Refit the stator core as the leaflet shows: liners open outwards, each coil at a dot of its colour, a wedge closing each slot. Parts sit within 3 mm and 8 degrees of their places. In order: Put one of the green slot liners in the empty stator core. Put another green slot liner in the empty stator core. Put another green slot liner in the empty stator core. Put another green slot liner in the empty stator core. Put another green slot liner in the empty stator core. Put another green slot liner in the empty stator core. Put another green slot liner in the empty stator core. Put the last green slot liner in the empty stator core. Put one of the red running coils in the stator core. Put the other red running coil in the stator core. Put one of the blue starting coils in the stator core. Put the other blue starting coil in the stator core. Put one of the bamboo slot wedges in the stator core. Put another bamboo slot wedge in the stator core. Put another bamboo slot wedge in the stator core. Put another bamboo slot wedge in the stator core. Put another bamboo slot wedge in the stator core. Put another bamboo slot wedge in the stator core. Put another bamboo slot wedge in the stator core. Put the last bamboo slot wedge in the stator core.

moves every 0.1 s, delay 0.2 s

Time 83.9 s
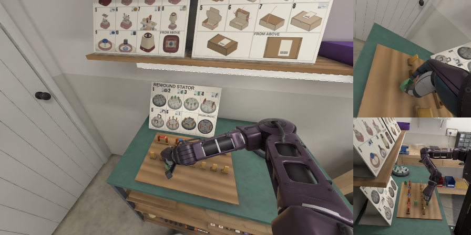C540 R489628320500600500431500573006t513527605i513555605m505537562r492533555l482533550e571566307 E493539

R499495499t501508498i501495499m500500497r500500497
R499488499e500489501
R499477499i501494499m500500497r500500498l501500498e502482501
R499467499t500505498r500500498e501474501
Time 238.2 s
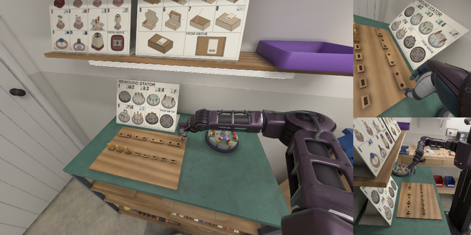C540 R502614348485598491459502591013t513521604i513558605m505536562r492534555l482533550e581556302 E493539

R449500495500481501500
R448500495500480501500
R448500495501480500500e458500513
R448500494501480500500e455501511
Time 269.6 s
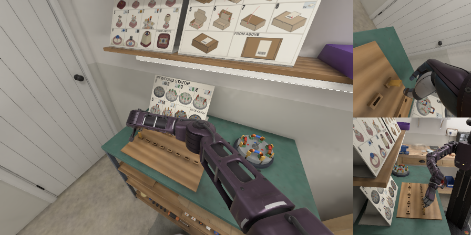C540 R446619366522589541411500546013t512522605i512557606m505536562r492534555l482533550e518570310 E493539

R500512499
R500506499
R500502499
hold
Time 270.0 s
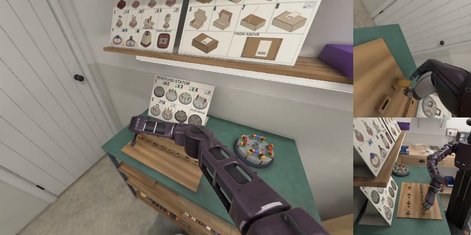C540 R446625366522588542411500546013t512522605i512557606m505536562r492534555l482533550e517575309 E493539

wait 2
Rt500505500i500494500
hold
Rt500503500i500497500
Rt501505499i501494499m500500499r500500499
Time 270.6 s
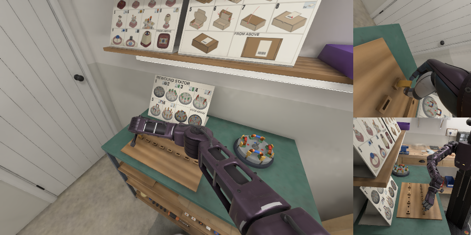C540 R446625366522588542411500546009t512524605i512555606m505536562r492534555l482533550e517575309 E493539

R500496499t501506498i501493498m500500497r500500498l500500498
R500489499t500507498i501493498r500500497
R500478499m500500497
R499469499m500500497r500500498l500500498
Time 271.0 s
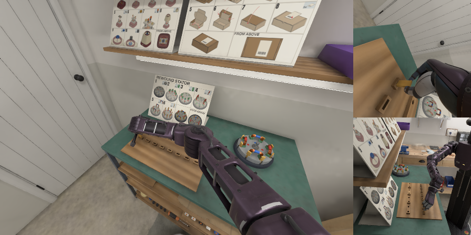C540 R446624366522588542411500546005t513526604i513552605m505537560r492534554l482533549e517575309 E493539

R508466499r500500498
R524467499499499499500m500500498e529479510
R540475499499497498500m500500498r500501499l500501499
R550486498499496498500
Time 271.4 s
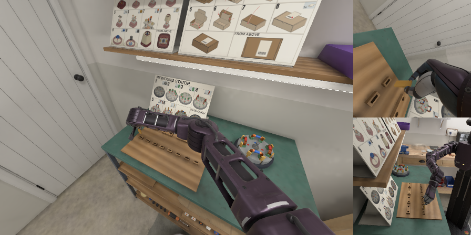C540 R448613366522588542411500546005t512526604i513551605m505537557r492533551l482533547e520569311 E493539

R555495498498496497500
R556498498498497497500t501506498r500501499l500501499
R557499498498497497500
R556499498498496497500e552495492
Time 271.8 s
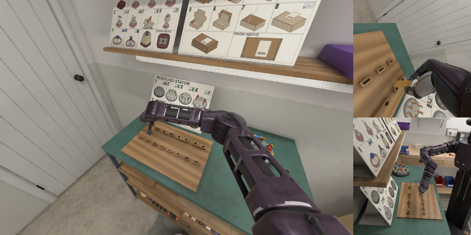C540 R468607366522588542409503541005t512526604i513551605m505537556r492534550l482534546e539565314 E493539

R556499498498496497500e548493490
R556498498498496497500e548494486
R555498498499496497500e546495483
R555498498499497497500e543495481
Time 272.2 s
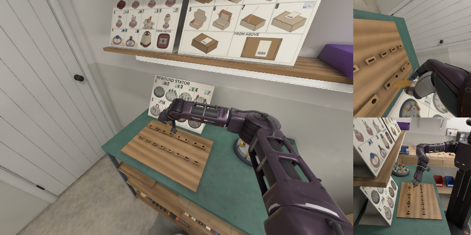C540 R491607365523588541407507537005t512526604i513551605m505537556r492535550l482535545e560563311 E493539

R556499498499497497500e541494479
R555499498498496497500
R555498498498496497500
R555497498499497498500
